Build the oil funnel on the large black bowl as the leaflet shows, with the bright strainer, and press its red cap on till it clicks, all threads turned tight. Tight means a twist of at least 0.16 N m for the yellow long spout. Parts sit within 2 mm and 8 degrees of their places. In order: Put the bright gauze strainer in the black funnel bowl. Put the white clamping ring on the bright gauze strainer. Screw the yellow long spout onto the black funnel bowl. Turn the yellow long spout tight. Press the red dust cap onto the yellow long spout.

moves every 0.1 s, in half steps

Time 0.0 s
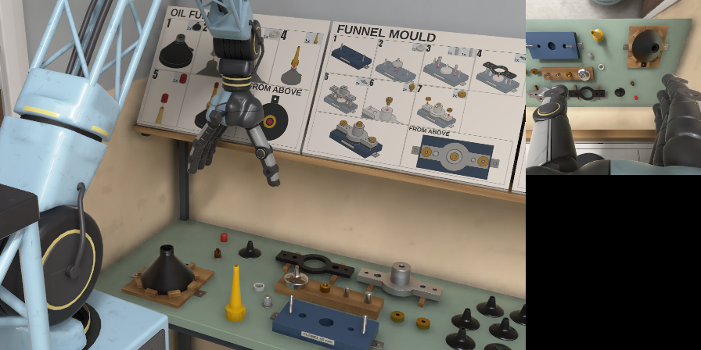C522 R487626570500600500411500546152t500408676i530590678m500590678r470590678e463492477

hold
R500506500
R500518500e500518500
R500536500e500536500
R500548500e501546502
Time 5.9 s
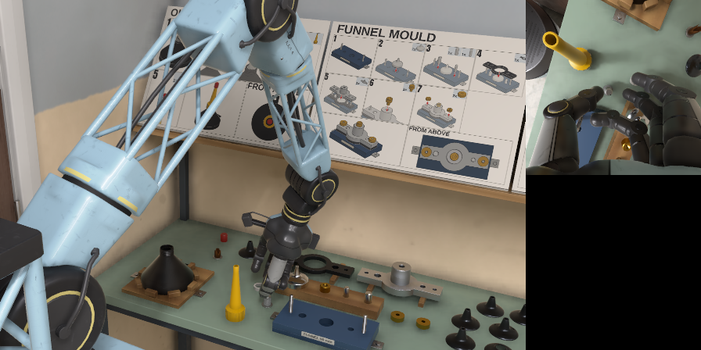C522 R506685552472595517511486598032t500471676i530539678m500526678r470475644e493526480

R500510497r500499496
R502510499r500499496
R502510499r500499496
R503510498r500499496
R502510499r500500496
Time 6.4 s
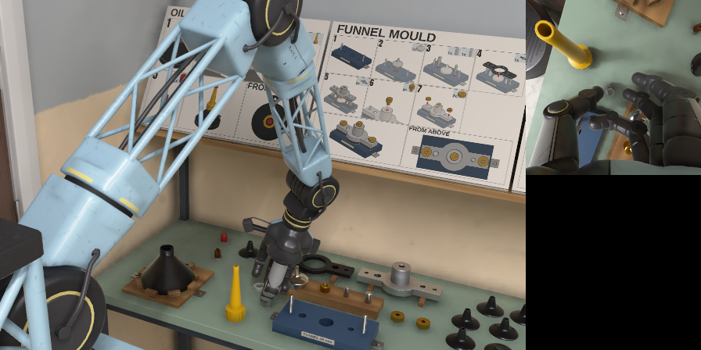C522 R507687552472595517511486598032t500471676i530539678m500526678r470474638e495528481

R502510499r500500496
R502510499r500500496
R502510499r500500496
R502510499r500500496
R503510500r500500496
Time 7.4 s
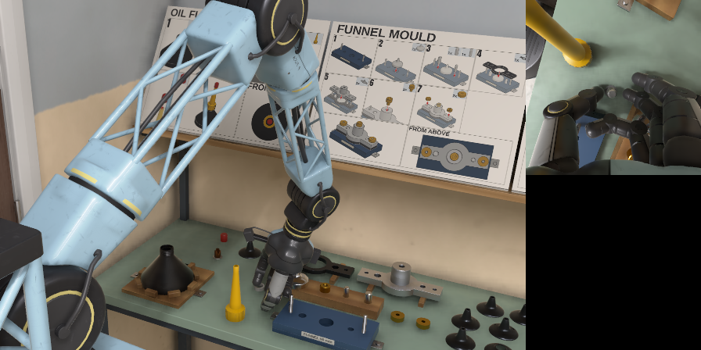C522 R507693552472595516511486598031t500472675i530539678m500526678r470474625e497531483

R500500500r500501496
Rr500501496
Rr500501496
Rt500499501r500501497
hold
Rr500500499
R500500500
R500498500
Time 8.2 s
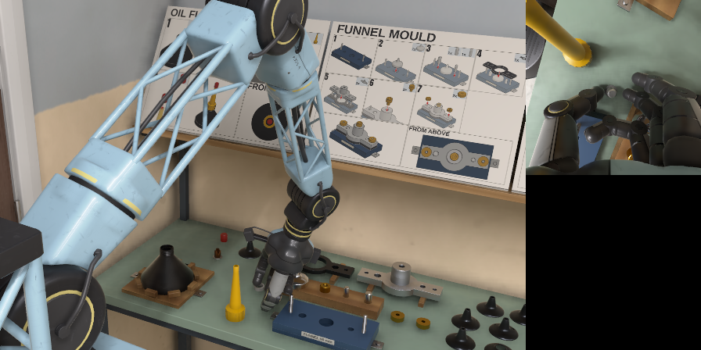C522 R507692552472595516511486598031t500472676i530539678m500526678r470475619e497531483

R500496500t500498500
Rt500499499
hold
Rt500501500
hold
Rt500511500m500493501
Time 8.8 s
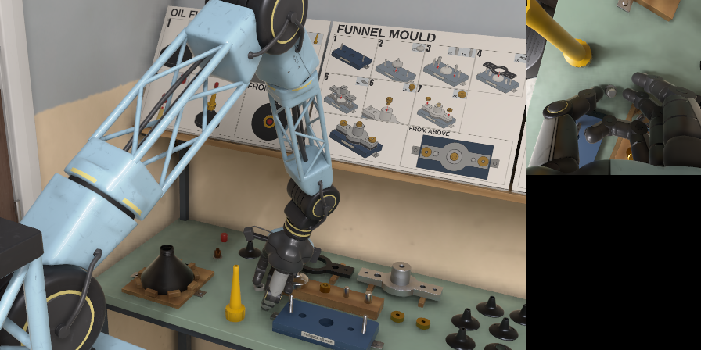C522 R507692552472595517511486598032t500471676i530539678m500526678r470475619e497531483

hold
Rm500493500
Rm500494499
hold
hold
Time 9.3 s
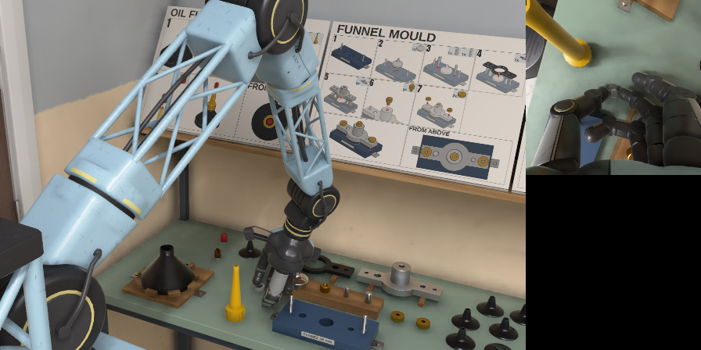C522 R507692552472595517511486598014t500481676i530539678m500518678r470475619e497531483

Rm500497500
Rt500502500m500495499
Rm500494499
Rt500503500m500494499
hold
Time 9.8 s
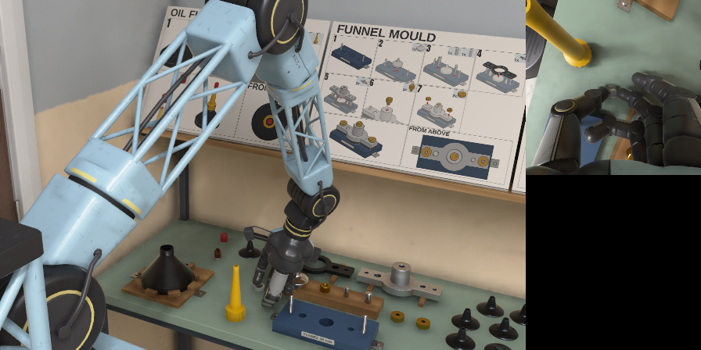C522 R507692552472595517511486598013t500481676i530539678m500517679r470475619e497531483

Rt500504499m500494498
hold
R499498498
R498492501
R496482505
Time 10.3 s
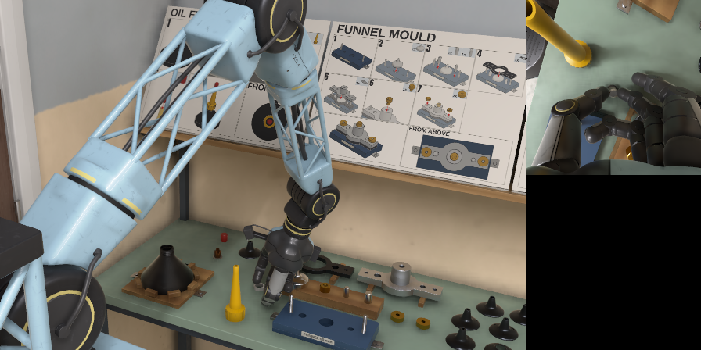C522 R507691552472595517511486598012t500481676i530539678m500516679r470475619e496530482

R491468512
R482458522
R467452539502498499500
R451450551
R439446558500498500500
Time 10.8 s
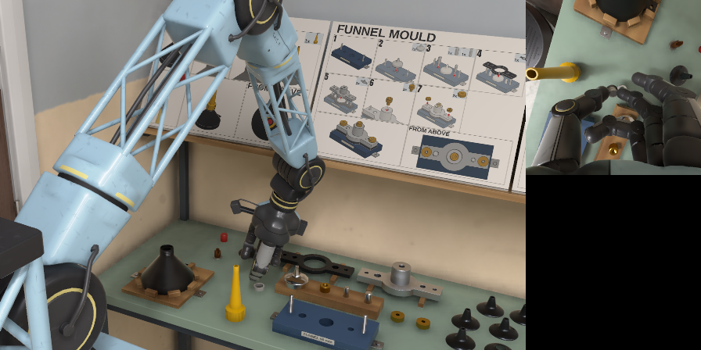C522 R498679561472595517510485598012t500481676i530539678m500516679r470475619e488524483

R428446554501498502500
R420450544
R413454532
R405462521
R405470511
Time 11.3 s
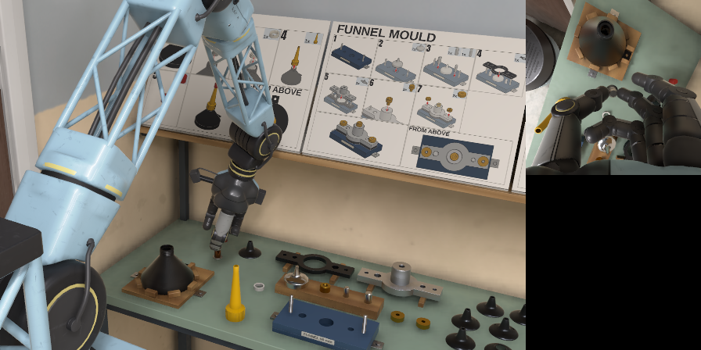C522 R475667570472594517509485598012t500481676i530539678m500516679r470475619e473517483

R413480502500502500500
R425488492498502501500e455482497
R441494490
R457498490
R474498492498502501500
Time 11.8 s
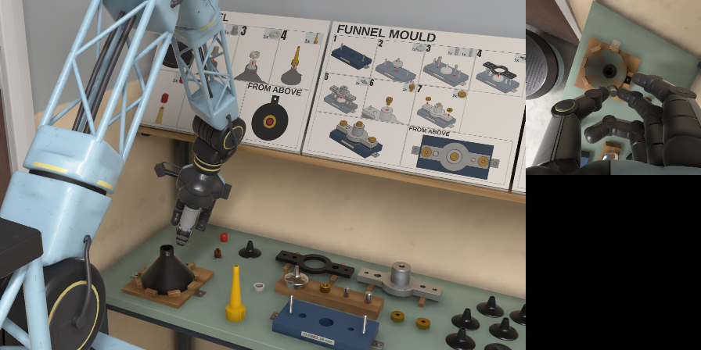C522 R458664569472594517511485598012t500481676i530539678m500516679r470475619e463512482

R484500495
hold
hold
hold
hold
hold
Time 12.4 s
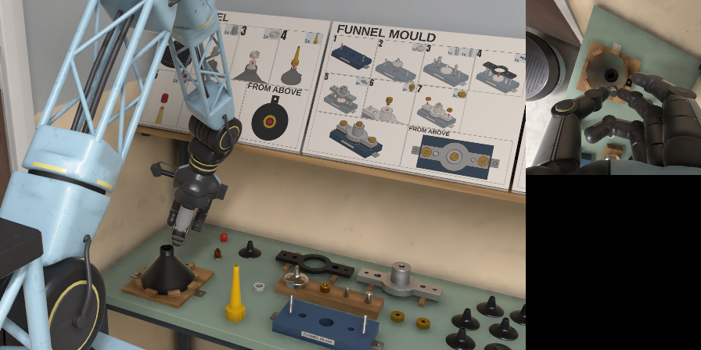C522 R457664568472594517511486598012t500481676i530539678m500516679r470475619e462512482

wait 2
R494498499
R486498501
R477500503
R470502503
R471504502
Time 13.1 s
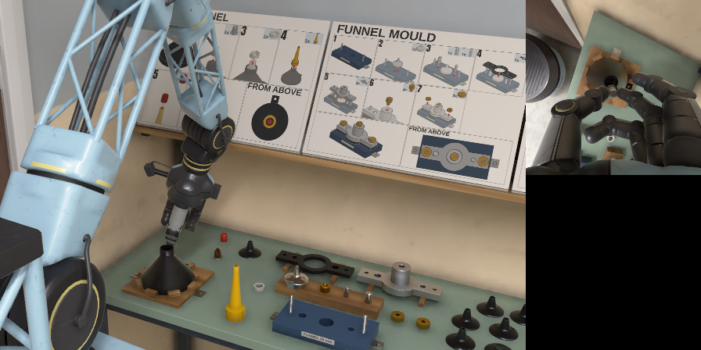C522 R452664569471594517511486598012t500481676i530539678m500516679r470475619e460511482

R478504502
R488506501
R496506501
R499504498
hold
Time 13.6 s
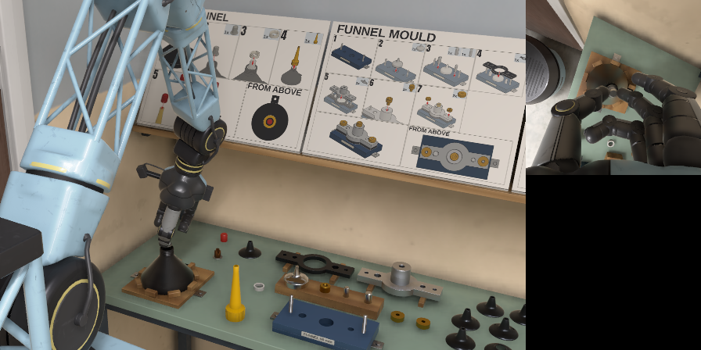C522 R449666569472594517511486598012t500481676i530539678m500516679r470475619e459512483

hold
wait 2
R500502500
R501506502
R501510502
R500510500
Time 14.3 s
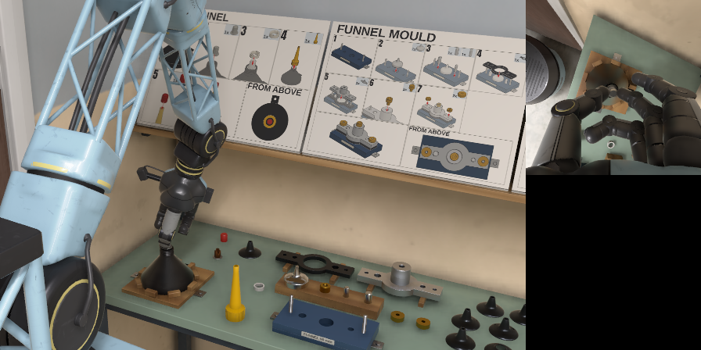C522 R449667569471594517511486598012t500481676i530539678m500516679r470475619e460513484

R499510498
R500510500
R500512500
R500500500
hold
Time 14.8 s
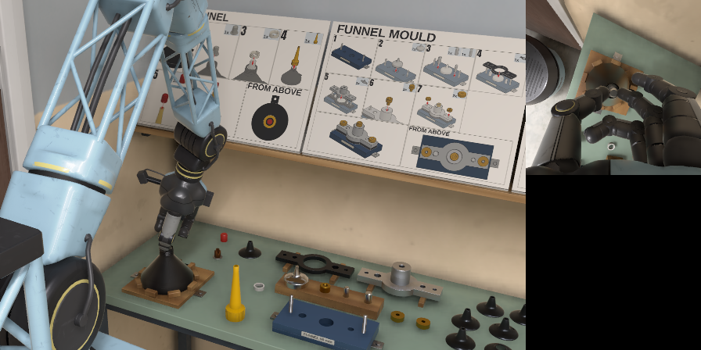C522 R449669569472594517511486598012t500481676i530539678m500516679r470475619e460514485

hold
hold
hold
hold
Rt500490500m500507500
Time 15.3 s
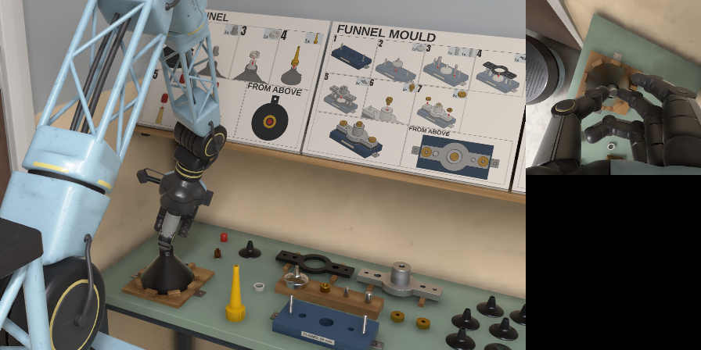C522 R449669569472594517511486598012t500481676i530539678m500516679r470475619e460513485

Rt500490499m500506499
Rt500492497m500506499
Rt500488499m500507499
Rt500493500m500508500
Rt500495501m500508501
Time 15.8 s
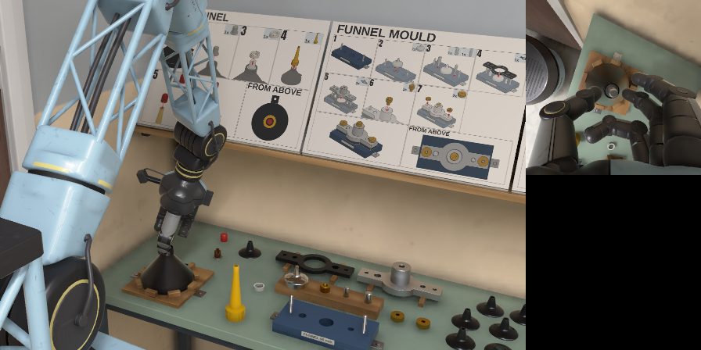C522 R449669569472594517511486598036t500467675i530539678m500527678r470475619e460513485

Rt500499501
hold
Rm500501500
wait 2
R502486499
R502472499
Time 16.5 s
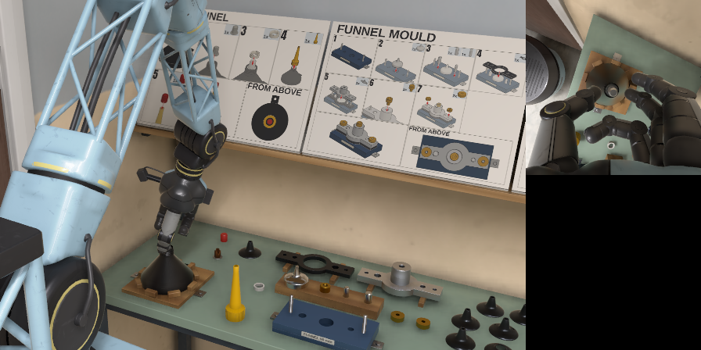C522 R449667569471594517511486598040t500467676i530539678m500530678r470475619e460513484

R500460500
R500458500
R500468500
R500480500
R500490500
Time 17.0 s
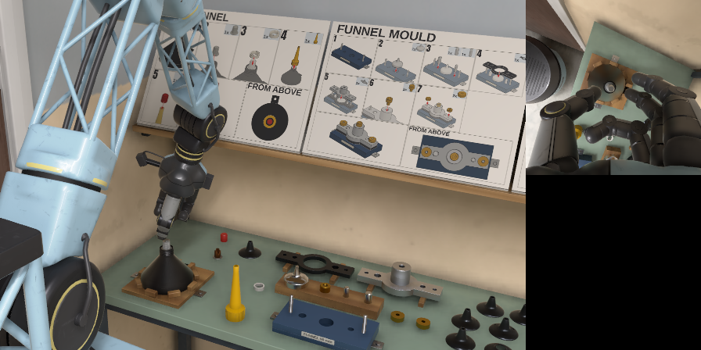C522 R449659569472594517511486598040t500467676i530539678m500530678r470475619e457509479

hold
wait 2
Rt500497501i500504501m500503501r500502508
Rt500483505i500520502m500517504r500521539
Rt500461505i500552498m500538504r500579562
Rt500447500i500572485m500546501r500630539
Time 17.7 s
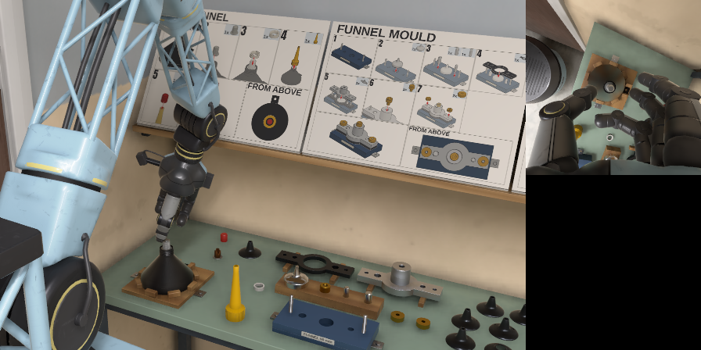C522 R449658569472594517511486598070t500453680i530559681m500546682r470494658e457509479

Rt500455496i500564478m500543496r500629501
Rt500471494i500532485m500528495r500584476
Ri500515488
Ri500507494r500511491
Rr500505496
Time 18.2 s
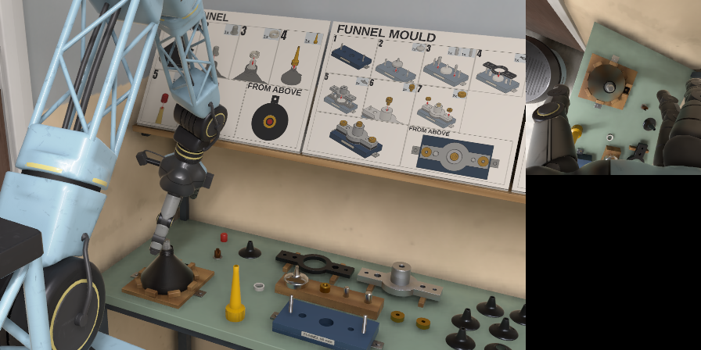C522 R449658569472594517511486598152t500409677i530621660m500590678r470622659e457509479

R500498500t500502499m500497499
R500494500t500506500m500493500
R503488500502500499500t500509500m500490500
R508484501t500510500m500490500
R518484501500498497500t500510499m500490499
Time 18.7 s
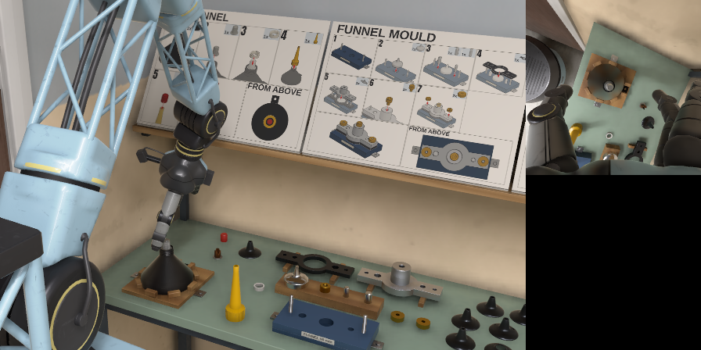C522 R450656569472594517511485598140t500417677i530625657m500580679r470625657e457507478

R528486503501496494500t500508499m500490499
R531494504501496494500t500507499m500489499
R531500504501496494500t500506500m500489500
R534508504501498494500t500507500m500489500
R534512504501498494500t500507500m500489501
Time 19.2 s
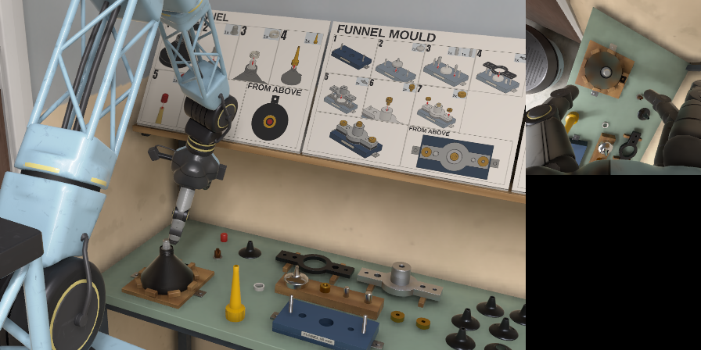C522 R458655570476596517507484598113t500428676i530625657m500564678r470625657e458508478

R531516504501496494500t500508500m500488501
R528518503501496494500t500508500m500488500
R528522503501498494500t500509500m500488498
R525524503501498494500t500509500m500489493
R522526503501498494500t500509500m500489489
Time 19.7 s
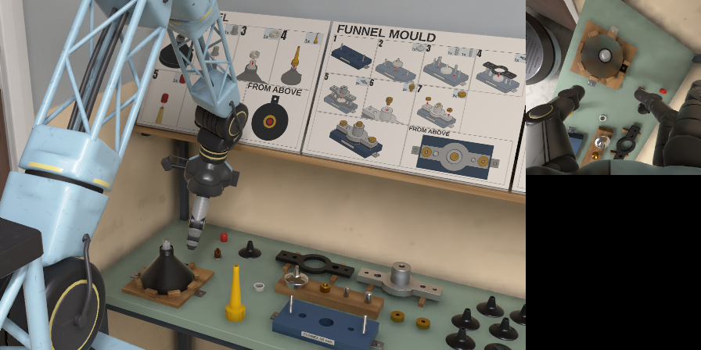C522 R466661571480597517504483599084t500439676i530625657m500546676r470625657e460511481

R522526503502498496500t500509500m500490485
R523528500502498496500t500510500m500490488
R524526502501498494500t500509498m500490493
R521526501t500510492m500490497
R521528501500498497500t500511487m500494499
